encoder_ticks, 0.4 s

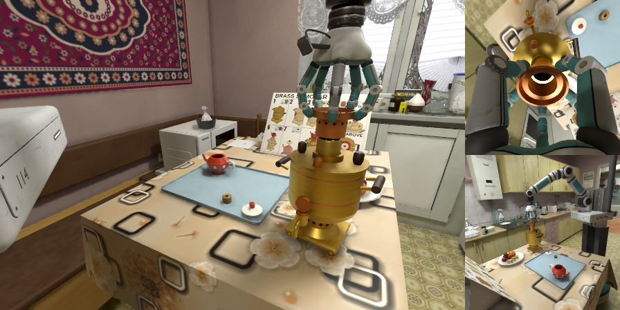R joints 1 32 88 0 61 -37, 650 -8 1058, -1 0 -100, 81 59 -1, 76, tips 0 -45 146, 43 -14 146, 27 37 146, -27 38 146, -44 -14 146. Torso joints 730. Base. Camera 249 -301 1135, 45 82 -35, 87 -49 -3
2057,2412,3044,2046,2744,1628,76,0,-45,146,43,-14,146,27,37,146,-27,38,146,-44,-14,146,730,0,0,2048

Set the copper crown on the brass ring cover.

2057,2429,3053,2046,2718,1628,61,0,-23,139,15,-5,135,8,13,135,-10,11,135,-14,-5,135,730,0,0,2048
